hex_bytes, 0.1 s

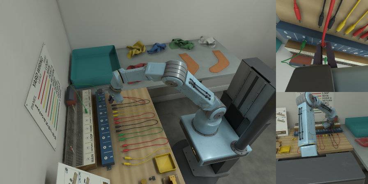R -170 787 747, -39 92 -4, 60 22 -76, 10. Base. Camera 865, 0 69 72, 100 0 0

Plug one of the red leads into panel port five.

79582F7FC7AF885606FE6800800800
